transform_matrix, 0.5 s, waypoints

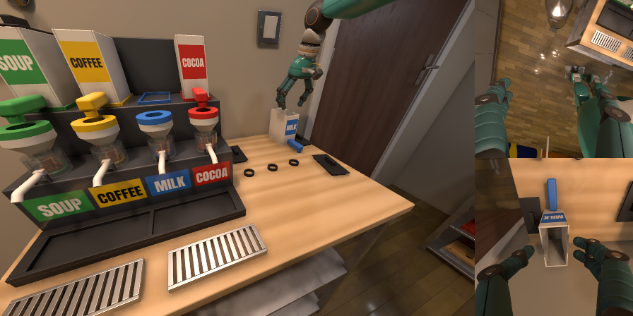R 526 -575 158, 20 -6 -98, 31 95 0, 60, tips 0 -39 145, 12 38 147, -12 38 147. L 265 339 361, 0 0 -100, 0 -100 0, 126, tips 0 75 145, 12 -74 147, -12 -74 147. Base. Head -38 31. Camera 179 -55 287, 67 -52 -52, -61 -79 0
right matrix: -0.929 0.307 0.205 0.526 0.301 0.952 -0.064 -0.575 -0.215 0.002 -0.977 0.158; gripper: 0.060; thumb: 0.000 -0.039 0.145; index: 0.012 0.038 0.147; middle: -0.012 0.038 0.147
left matrix: 1.000 0.000 0.001 0.265 0.000 -1.000 -0.001 0.339 0.001 0.001 -1.000 0.361; gripper: 0.126; thumb: 0.000 0.075 0.145; index: 0.012 -0.074 0.147; middle: -0.012 -0.074 0.147
base: 0.000 0.000 0.000
head: -0.661 0.547

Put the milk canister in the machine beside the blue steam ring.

right matrix: -0.932 0.303 0.201 0.527 0.296 0.953 -0.062 -0.574 -0.211 0.001 -0.978 0.116; gripper: 0.061; thumb: 0.000 -0.039 0.146; index: 0.012 0.038 0.146
